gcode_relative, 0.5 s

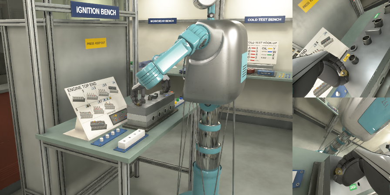R 372 -187 151, 0 -1 -100, -81 59 -1, 19, tips 15 26 124, 24 60 125, 6 61 125. L 374 183 152, 0 1 -100, -96 27 0, 19, tips 15 -29 125, 24 -64 125, 6 -63 125. Base. Camera -383 1492 572, 46 -85 -25, -88 -47 0

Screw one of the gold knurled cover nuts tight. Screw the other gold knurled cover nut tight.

T1 G91 G1 X0.1 Y0.4 Z-1.0 A0.2 B-0.1 C-46.6 S3.9
T1 M100 (thumb) 0.2 3.8 -0.9
T1 M100 (index) -0.2 -1.3 0.2
T1 M100 (middle) 0.1 -1.9 -0.6
T2 G91 G1 X-0.5 Y-0.3 Z-0.7 A-0.3 B0.5 C-47.1 S4.1
T2 M100 (thumb) 0.0 -1.8 -1.0
T2 M100 (index) -1.0 0.6 -0.9
T2 M100 (middle) -0.1 1.6 -0.3
